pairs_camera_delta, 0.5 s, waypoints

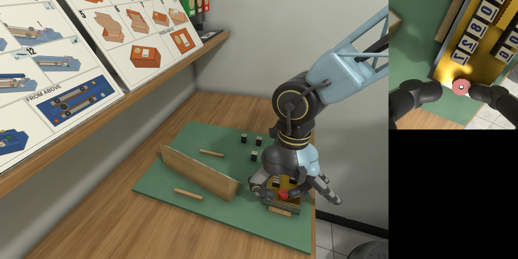R 220 170 533, 8 83 56, 100 -8 -3, 32, tips 0 -26 158, 30 125 157, 0 30 161, -30 122 159. Camera 511, -8 -82 -56

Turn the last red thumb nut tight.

position x=+21 y=-1 z=-1 rotation rx=+0.1 ry=+0.0 rz=+0.1 grip=-9 thumb thumb_x=+0 thumb_y=+0 thumb_z=-1 index index_x=+0 index_y=+0 index_z=+0 middle middle_x=+0 middle_y=-8 middle_z=-2 ring ring_x=+0 ring_y=+3 ring_z=-3
